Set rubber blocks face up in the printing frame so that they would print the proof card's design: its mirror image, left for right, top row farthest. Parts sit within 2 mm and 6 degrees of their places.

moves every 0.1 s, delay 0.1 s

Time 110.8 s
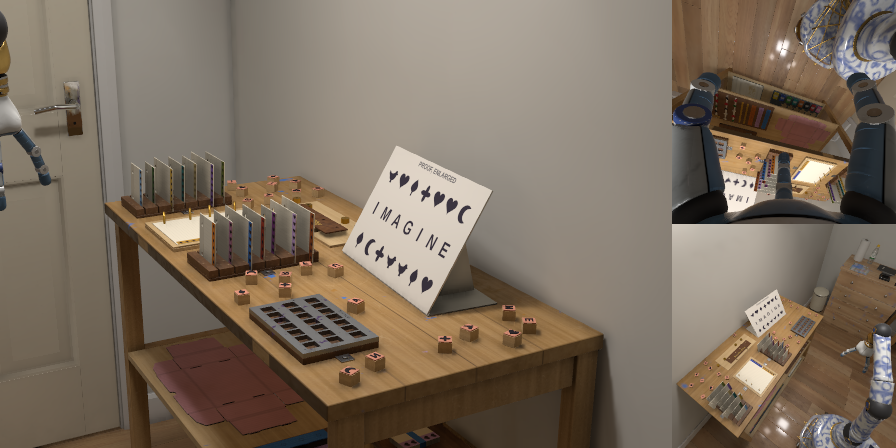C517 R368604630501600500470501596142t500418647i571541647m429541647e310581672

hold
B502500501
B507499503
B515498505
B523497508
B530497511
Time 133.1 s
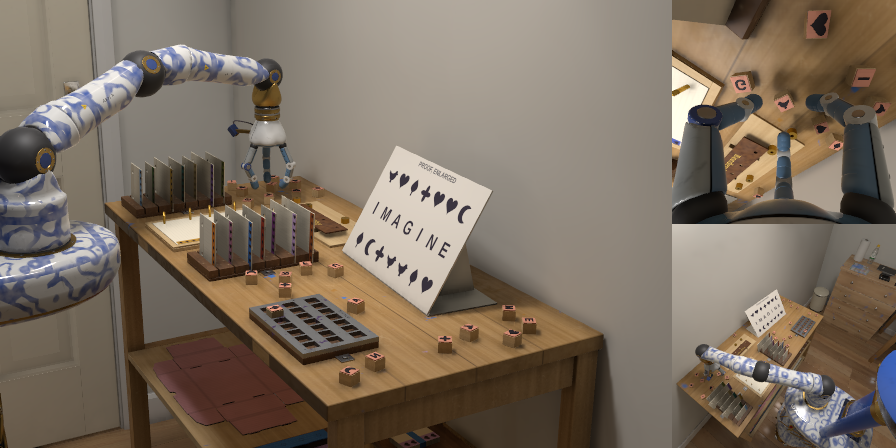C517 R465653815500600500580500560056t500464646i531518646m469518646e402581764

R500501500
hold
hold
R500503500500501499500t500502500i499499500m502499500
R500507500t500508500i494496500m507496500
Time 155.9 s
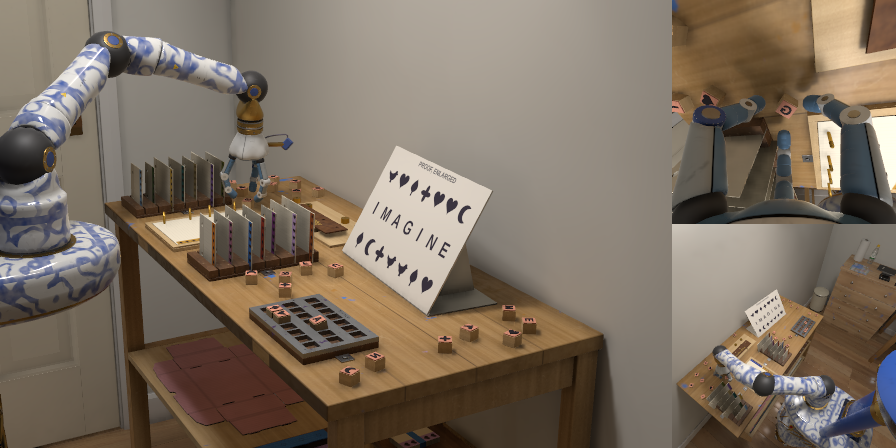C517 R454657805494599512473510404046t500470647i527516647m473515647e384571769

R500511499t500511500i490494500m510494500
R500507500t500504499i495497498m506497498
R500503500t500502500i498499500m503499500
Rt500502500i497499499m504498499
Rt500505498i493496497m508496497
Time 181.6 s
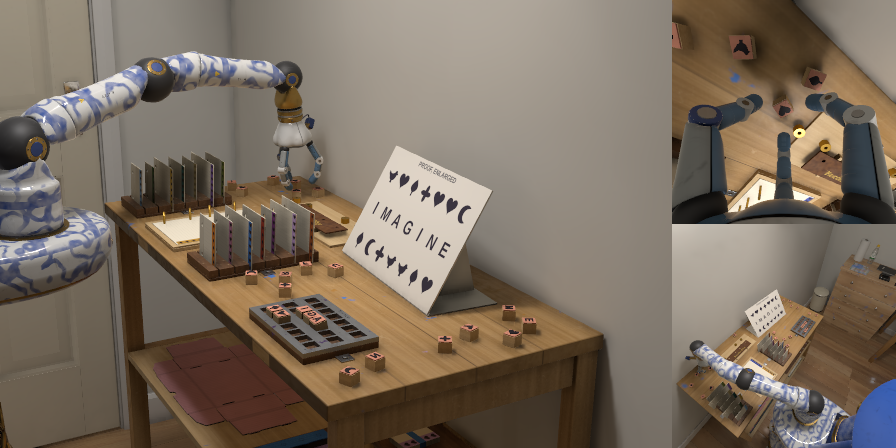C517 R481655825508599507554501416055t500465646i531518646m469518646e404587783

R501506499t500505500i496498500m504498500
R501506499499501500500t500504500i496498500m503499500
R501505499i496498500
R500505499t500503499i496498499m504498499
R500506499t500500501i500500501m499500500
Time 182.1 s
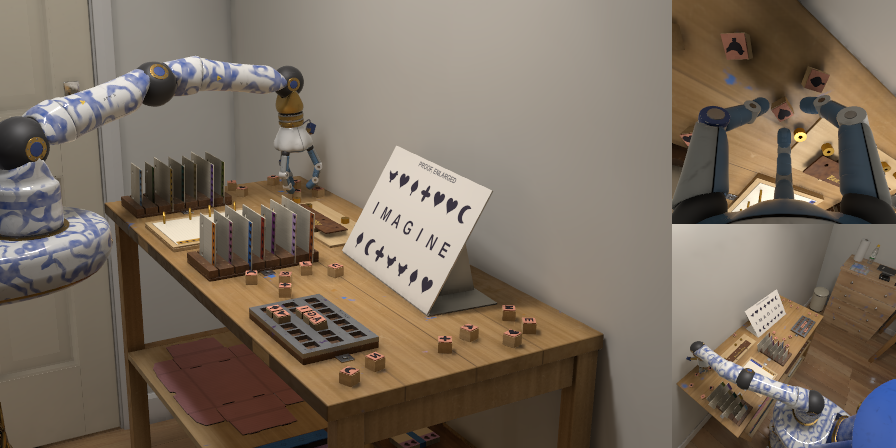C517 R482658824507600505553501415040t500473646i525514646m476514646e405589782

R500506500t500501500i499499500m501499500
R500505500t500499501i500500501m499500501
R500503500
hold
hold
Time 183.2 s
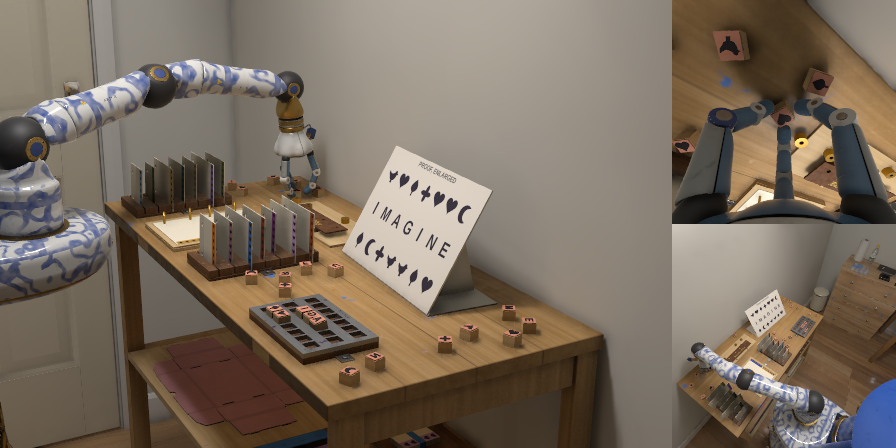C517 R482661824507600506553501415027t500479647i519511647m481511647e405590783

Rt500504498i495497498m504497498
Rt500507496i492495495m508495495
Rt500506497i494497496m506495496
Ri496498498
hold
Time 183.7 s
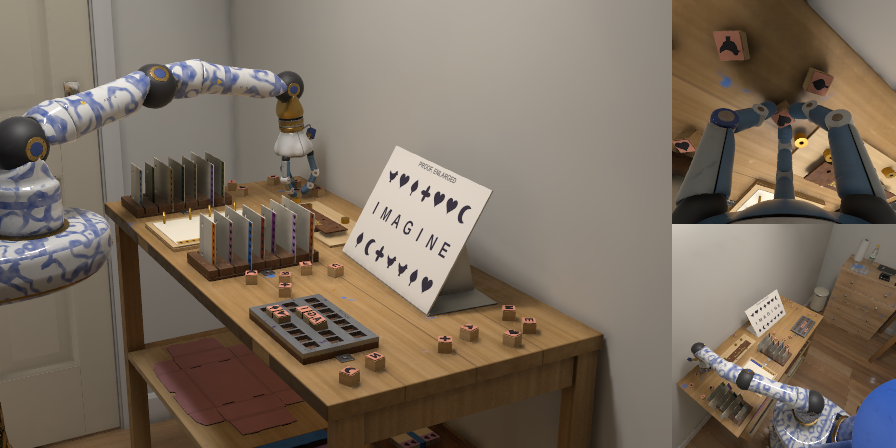C517 R482661824507600506553501415020t500481646i513508645m484511646e405590783

Rm505494497
hold
hold
R500495499
R500488497
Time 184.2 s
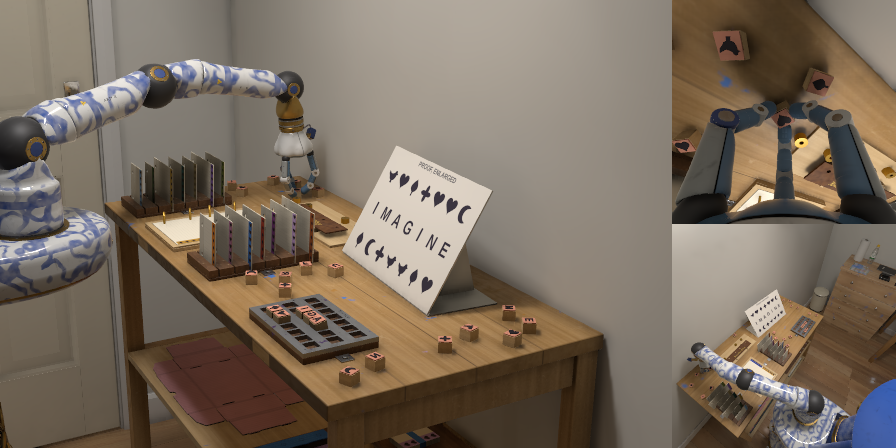C517 R482661824507600505553501415020t500481646i513508645m483511646e405590783

R499474489500497501500
R498461478499493501500e490471497
R498452461499487500500t500507497m505493497
R497449447498483500500i496497498m506492496
R497448437498481501500t500508496i495497497m508491495
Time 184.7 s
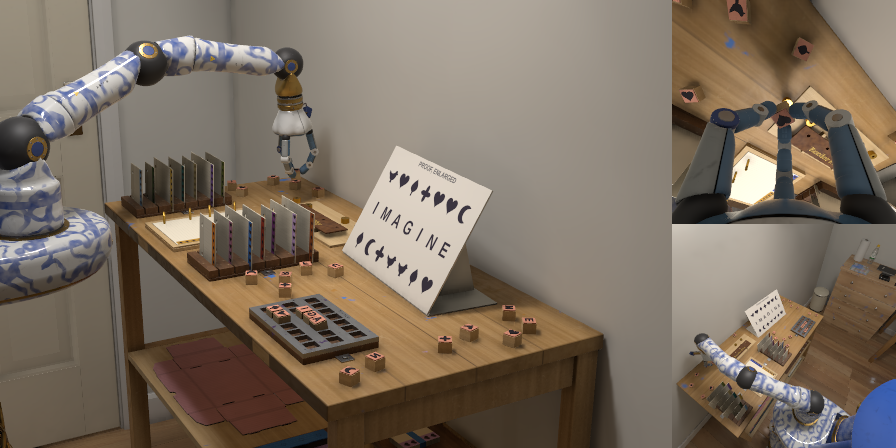C517 R481643813507600506563500423020t500481646i513508645m483510646e401578781

R497450435497480501500t500509496
R497459433497479501500i495497498
R497471433497479501500i496497498e494470476
R498485433497479501500m508491495e496477477
R498495434497479501500e499481477
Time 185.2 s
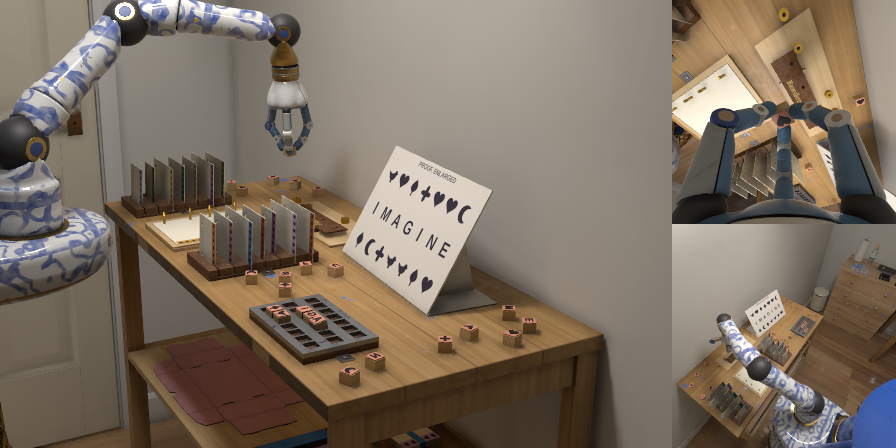C517 R479623779505600504587498450019t500482646i513508645m483510646e395555769

R497499433497479501500e501483475
R497499433498479501500e503485474
R497500434498479501500e505488474
R498500434498479501500e506491474
R498500434498479501500
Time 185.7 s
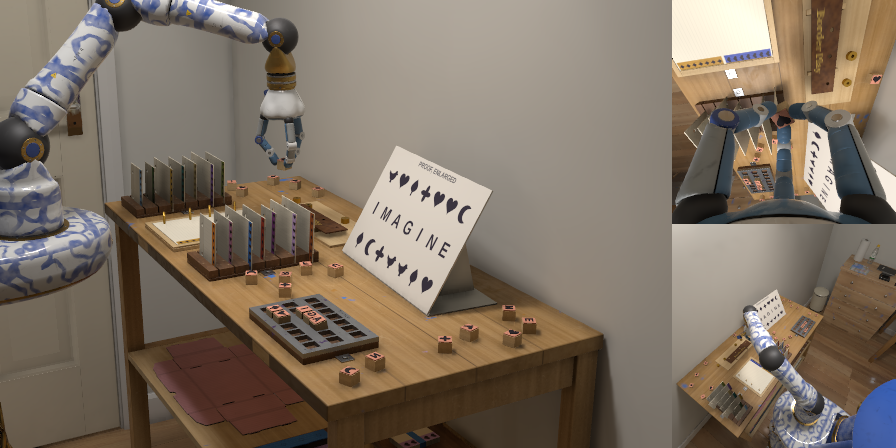C517 R477622744503600503599498486019t500481646i513508645m483510646e395546756

R498499434498479501500
R497500435498479501500
R498500435498480501500i497497499m508490495
R498500435498480501500
R498500434499479501500
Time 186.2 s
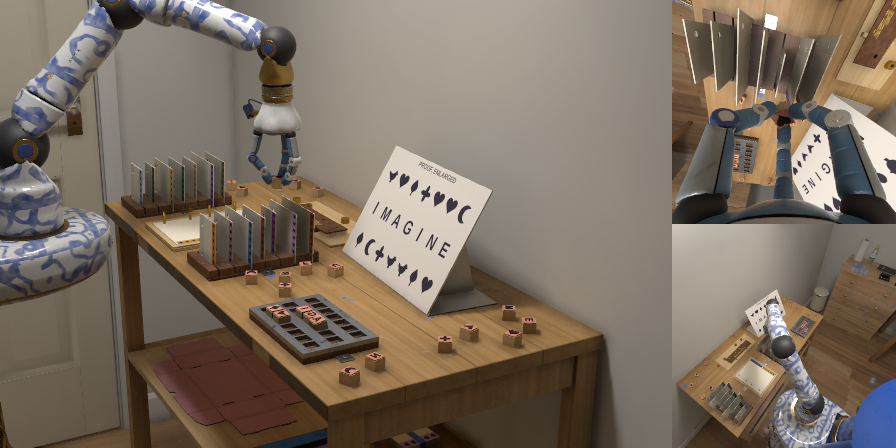C517 R475622710500600500597499523019t500481646i513508645m483510646e399543740

R497500434499479501500e514506471
R498502434499479501500
R498509435499479501500
R498518435499479501500
R497530435499479501500
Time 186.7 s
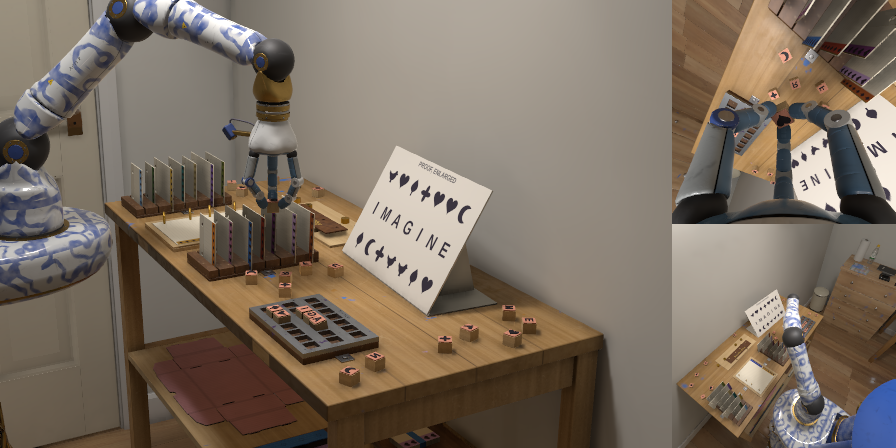C517 R473625675498600499582502558019t500481646i513507645m483510646e407547724

R498540436499480500500
R498545439499481500500
R498545447499483500500
R499541463499488500500e513527476
R500535479499493500500i498498499
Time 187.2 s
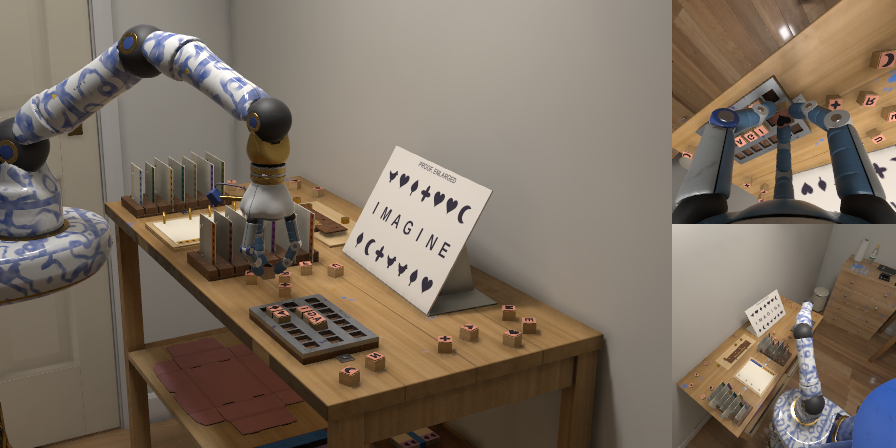C517 R471646644497600498558504581019t500481646i513507645m483510646e416560703

R500523492
R500512498
R500505501t499508497i500499500m507491496
Rt500506497i501499500m506493497
hold
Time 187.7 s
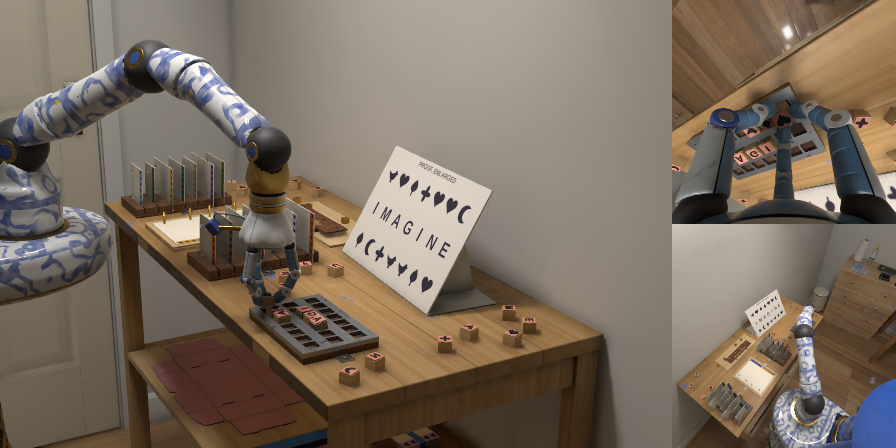C517 R471655641497600497555504584020t500481646i513508646m483510646e419567699

Rt500508497
Rm506493496
hold
R501500500500499500500i498500500m507492496
R502501500502497499500i498500499
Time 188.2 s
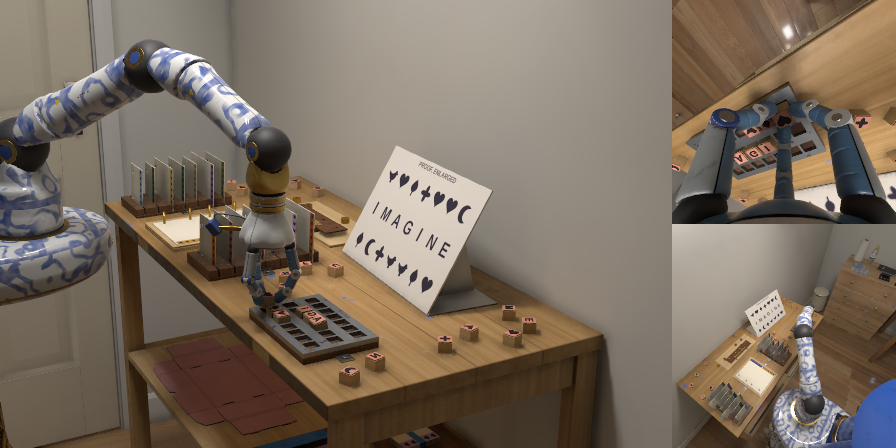C517 R471655641497600497555504584020t500482646i514507646m483510646e419567699

R502503500502496499500m507491495
R501503499t499508496i498499499m508491495
R500504500
R500504500
R500504500m507491496
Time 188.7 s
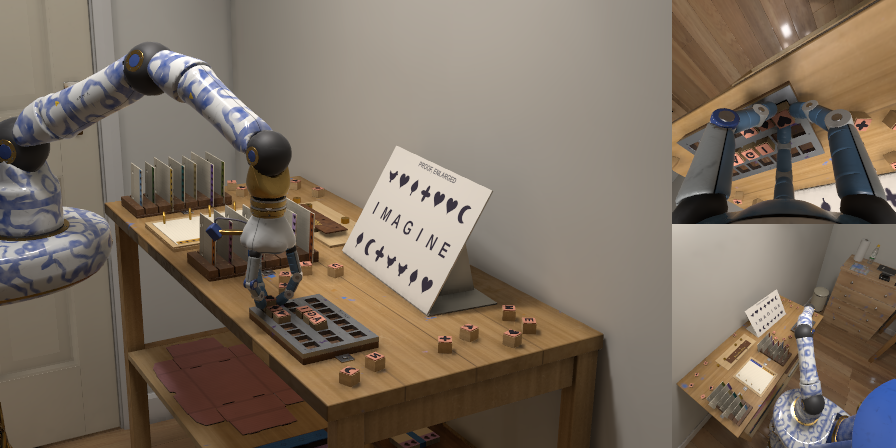C517 R472656641498600498551502586020t500482646i514508645m483510646e419567698

R500504501i497499499m508490496
R500503501m509490495
R500501500t499509496
Rt499508496
hold
hold
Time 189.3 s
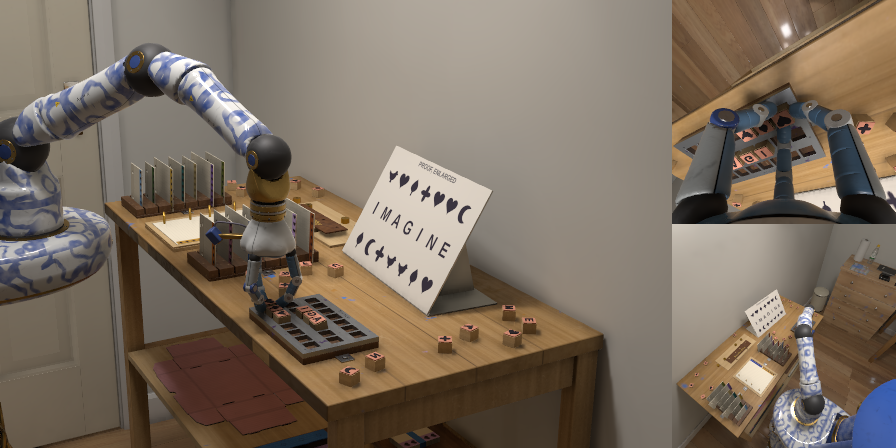C517 R472658641498600499551502586020t500482646i513508645m483510646e419568697

Rt500497499i503501500m498501500
hold
Rt500497499
Rt500496499i502502499m498502499
Rt500494500i502502499m497502499
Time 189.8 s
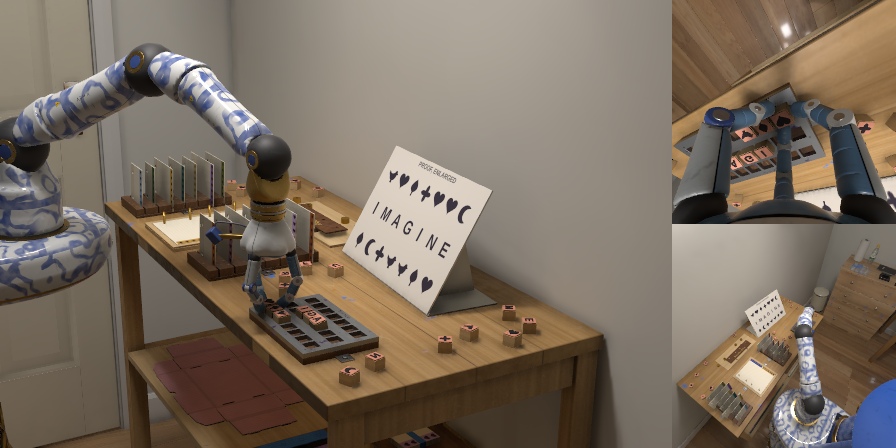C517 R472658641498600498551502586025t500479645i516508645m481511646e419568697

Rt500496501i503502500m498501500
Rt500498502i505503502
Rm500500501
Rm500500501
hold
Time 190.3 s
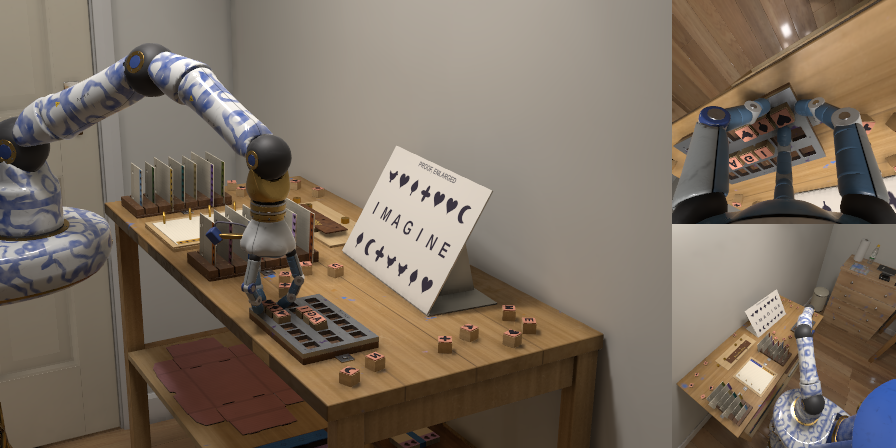C517 R472658641498600498551502586034t500474646i520512646m479513646e419568697

hold
R500495501t500501500m499500500
R500488503
R500474512501500500500
R500461524502500500500
R500451541502499500500
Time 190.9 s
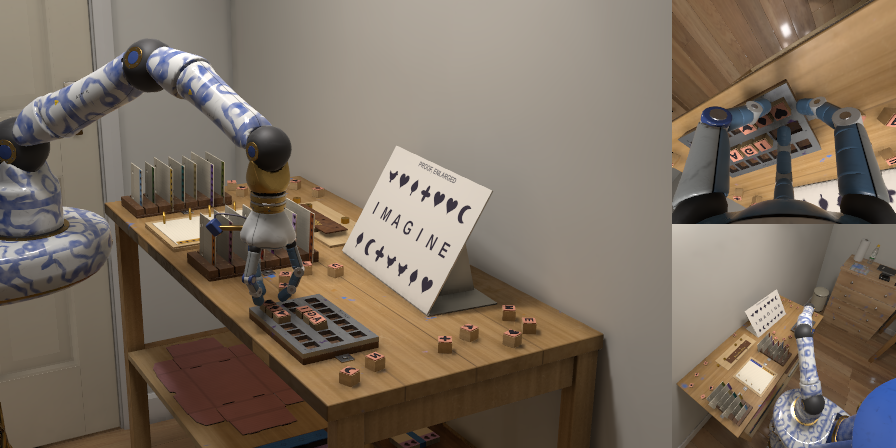C517 R472652643498600499551502586034t500475646i521512646m478512646e418565699

R501448555503499499500
R501449564503499499500e478466537
R500454565503499499500e478471535
R501467567504499500500e479477532
R501481567504499499500
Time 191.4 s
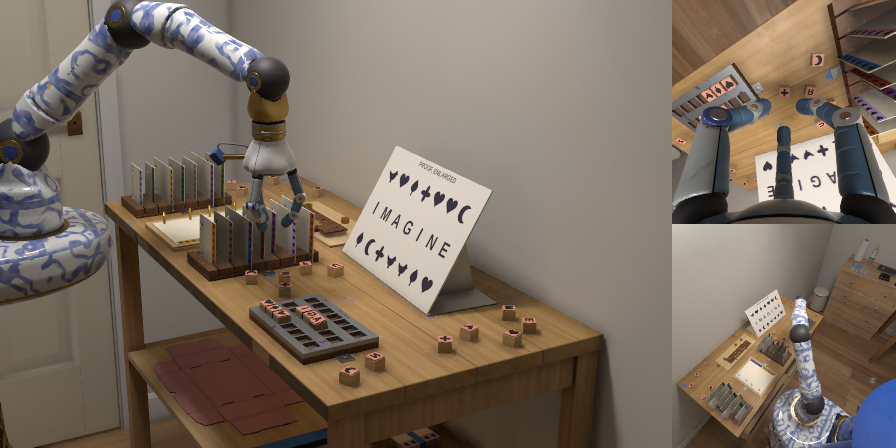C517 R473627671501600503550497587034t500475646i521512647m478512646e407547715

R501492567504499499500
R500497567504499499500
R500500566504499499500
R501500566504499499500
R501500567504499499500
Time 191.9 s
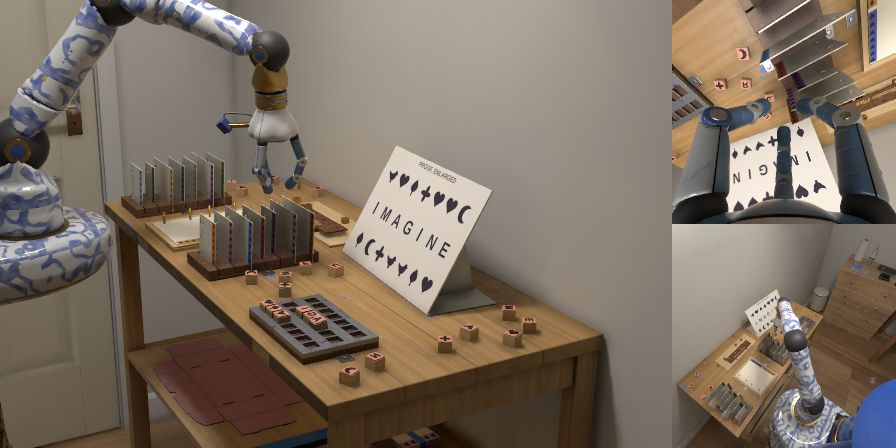C517 R474622706504600509549491587034t500475646i521512647m478512646e398540728

R501500567504499499500
R501500566503499499500e493500522
R501499565503499498500e494501522
R501500566504499498500
R501500565504499498500
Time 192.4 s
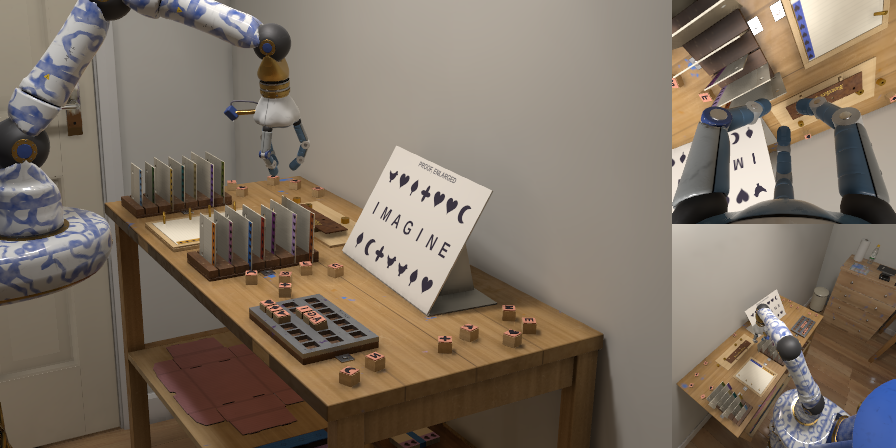C517 R475622741506599514547485587034t500475646i521512647m478512646e393538739

R501500565504499498500
R501500566504500498500
R501500566504499498500
R501500566503499498500
R501500566503499498500
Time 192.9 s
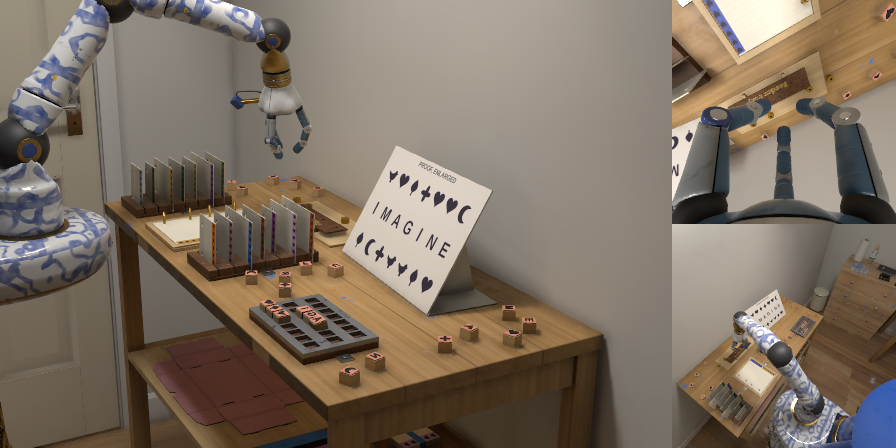C517 R477622775509598520545478586034t500475646i521512647m478512646e393542749

R501501566504499498500e504517527
R502503565504499498500
R502507566504499498500
R502517566504499497500
R501528565504499497500
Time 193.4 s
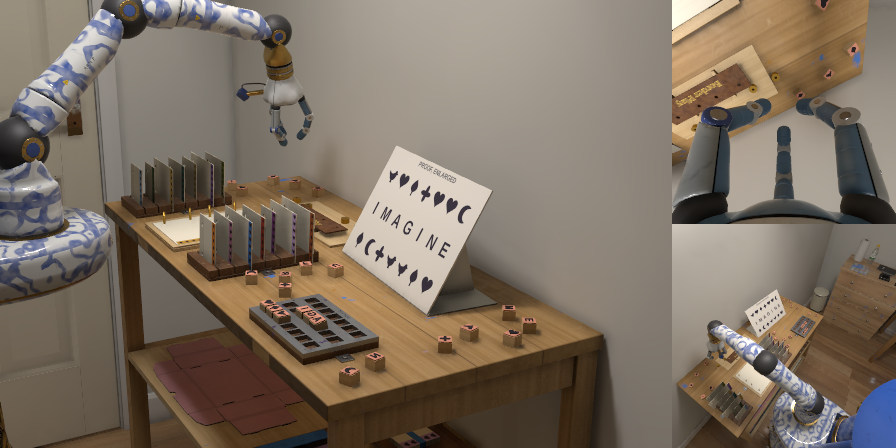C517 R478624810511596525543473586034t500475646i521512647m478512646e396552763

R501539563504500497500
R502544556504500498500
R502542541
R502536524
R501524511502500498500
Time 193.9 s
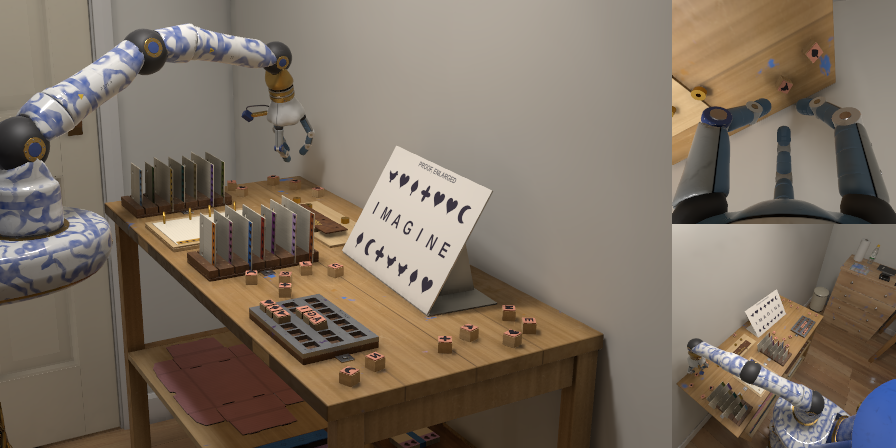C517 R479642840513595530541468585034t500475646i521512647m478512646e403573777

R501513503
hold
R501501499500500500500
hold
hold
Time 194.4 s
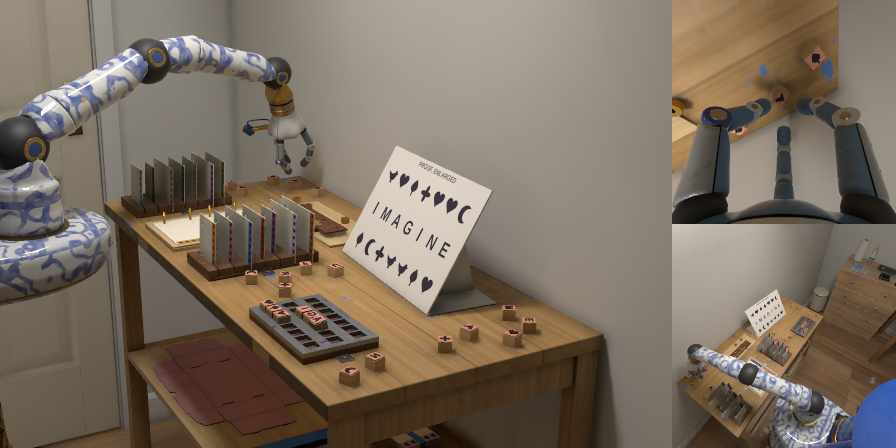C517 R479649843514594531541466585034t500475646i521512647m478512646e403577778

Rt500506501i503502500m497502500
Rt500508500
Rt500516493
Rt500516492
Rt500516491
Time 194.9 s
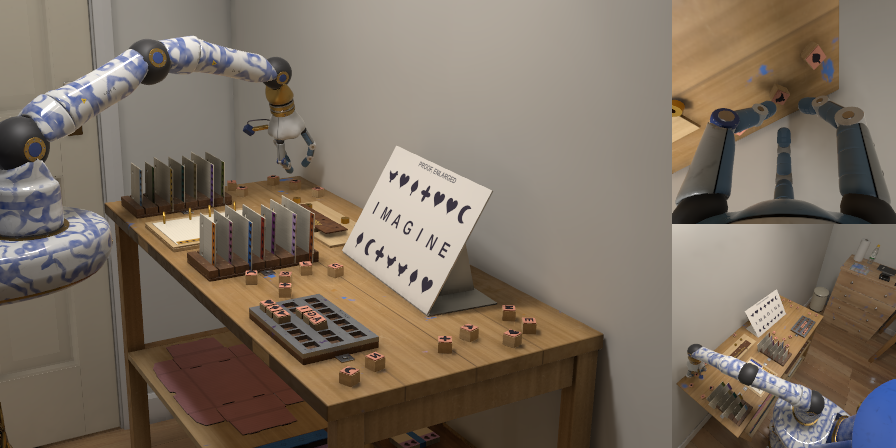C517 R479649843514594531541466585032t500484645i524514647m476514646e404577778

Rt500515489
Rt500514489
Rt500512489
Rt500510491
Rt500509492
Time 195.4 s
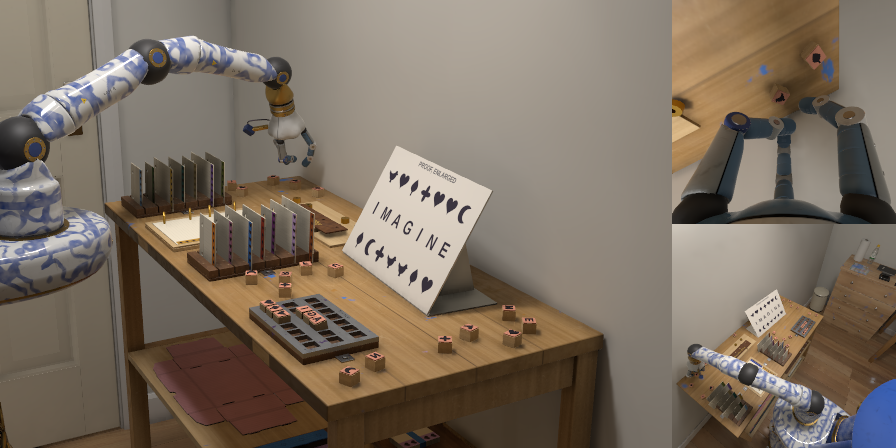C517 R479649843514594531541466585027t500508629i524514647m475514646e404577778

Rt500509487
Rt500509490
R500500500t500509490
R500504500t500506492
R500510500
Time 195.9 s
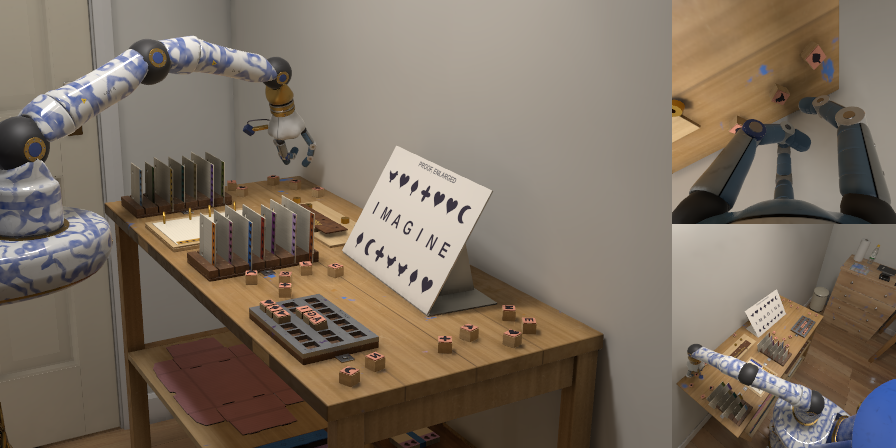C517 R479649843514594531541466585037t500523613i524514647m475514646e404577778

R500516500t500502496
R501520500t500501497
R501520500t500501497
R500518500t500500497
R499512500t500500497
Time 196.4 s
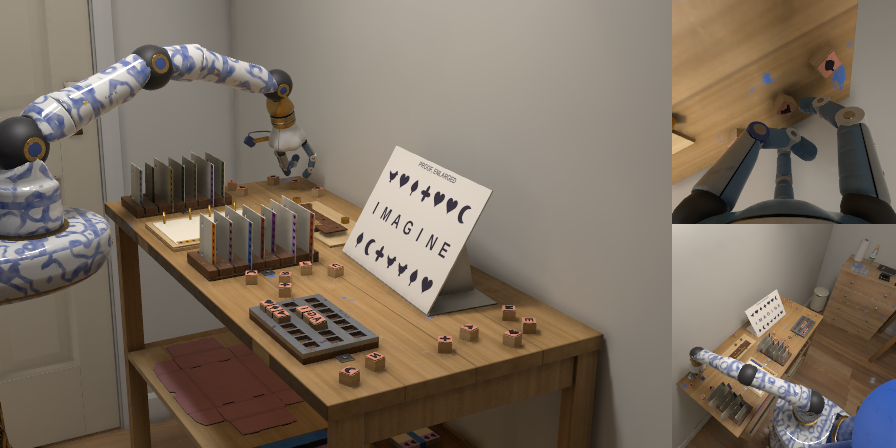C517 R480657843514594531541466585040t500527605i524514647m475514646e405580779

R500507500t500500497
R500503500t500501497
Rt500501497
hold
Rt500500499
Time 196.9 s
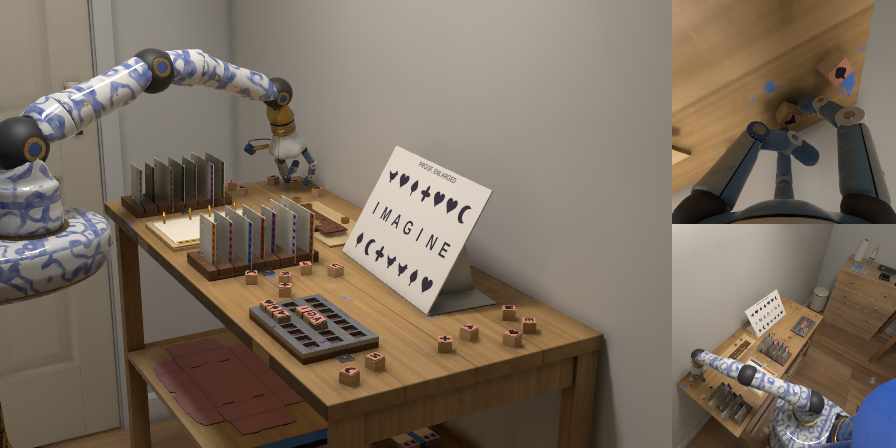C517 R480661843514594531541466585040t500528601i524514647m475514646e405582780

Rt500500501i496498501m504498501
Rt500500502i494496499m506497500
Rt500501502i493496499m506496499
Rt500501502i493496498m507496498
Ri493496498m507496498
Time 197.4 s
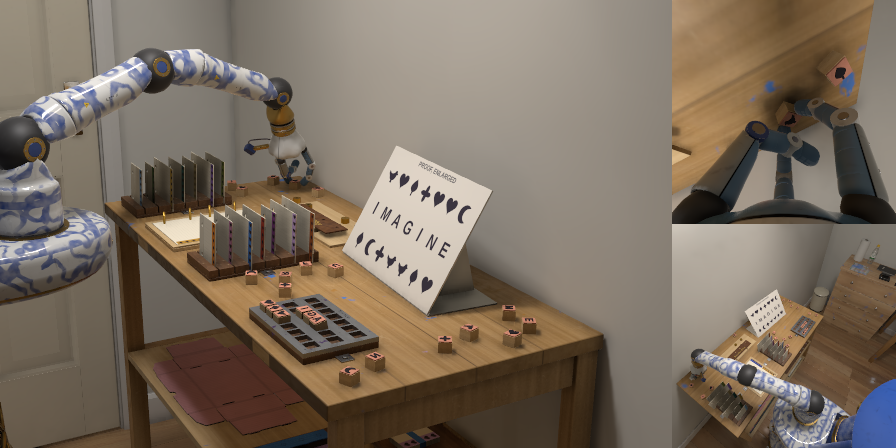C517 R480661843514594531541466585032t500528602i519511646m481511646e405582780

Ri493496498m507496498
Ri493497498m507497498
hold
Ri493499498
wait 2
R500496499
R499489498500502500500
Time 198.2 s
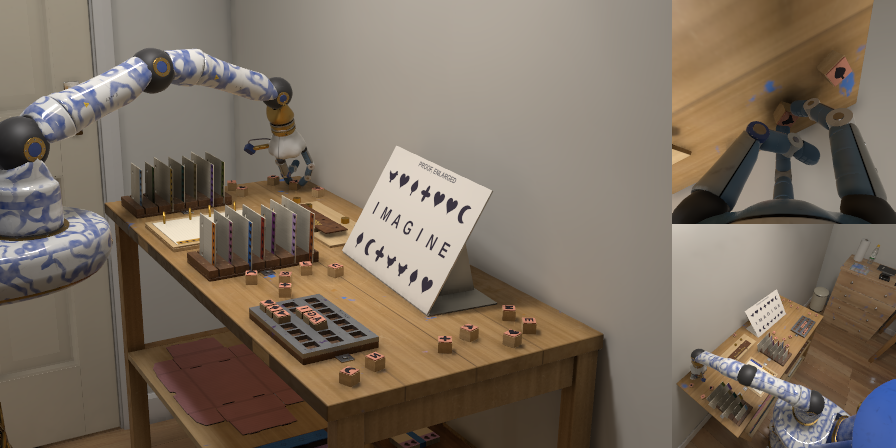C517 R480661843514594531541466585028t500529603i516508646m483508646e405582780

R498475492500508503500
R495461484499516506500e488476497
R491453471498528510500e483466495
R488449462497538513500e481462492
R487448455497545515500e481463489
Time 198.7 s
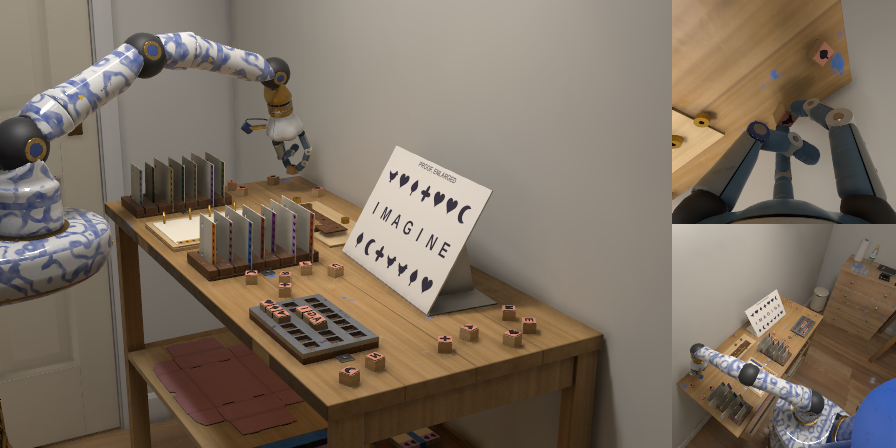C517 R477647837514595527561470573028t500529603i516508646m482508646e400571778

R486451452496549515500e481469489
R485460451495550514500e481474491
R485471451494551512500
R485484451493551511500
R485494452492550510500
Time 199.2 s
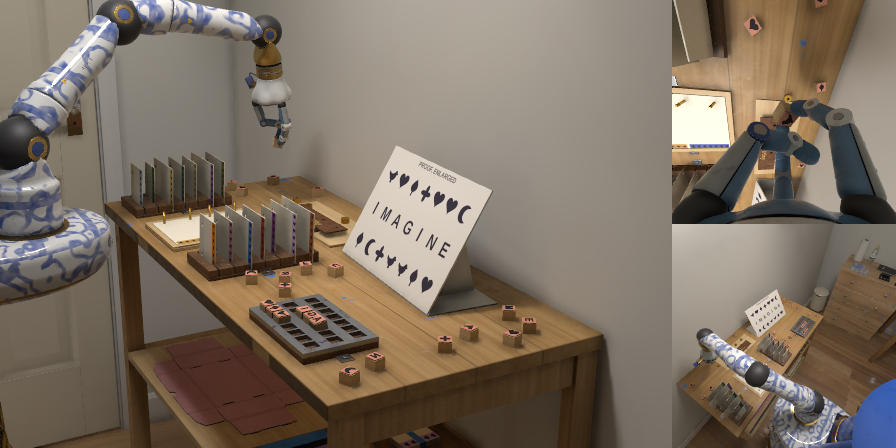C517 R470625812507599514600493500028t500529603i516508646m482508646e390554773

R487499456493545507500
R489500464493537505500
R492500476495525503500
R496500487497514502500
hold
